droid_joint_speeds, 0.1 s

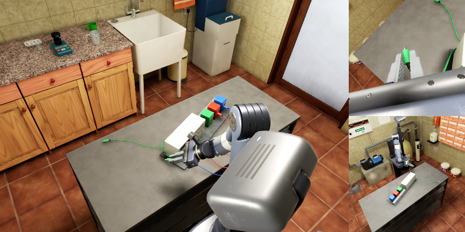R joints 27 25 123 -98 -56 -140, 423 28 1018, 56 64 -53, 75 -66 -1, 14. Torso joints 535. Base. Camera -137 425 1929, 59 -42 -69, -56 -83 2

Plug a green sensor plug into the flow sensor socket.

[0.78, 0.12, -0.11, -0.47, -0.33, -0.11, 1.00, 0.000, 0.000, 0.000, 0.00]
